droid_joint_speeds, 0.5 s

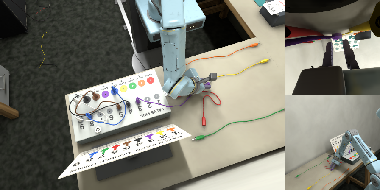R joints 18 50 4 98 34 78 12, 579 21 29, -1 82 -57, -100 -1 0, 22. Torso joints 453. Camera 871 -313 780, -42 7 -91, 30 95 -7

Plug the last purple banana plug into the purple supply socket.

[0.00, 0.03, 0.01, -0.07, -0.12, 0.08, -0.01, 0.69, 0.000]
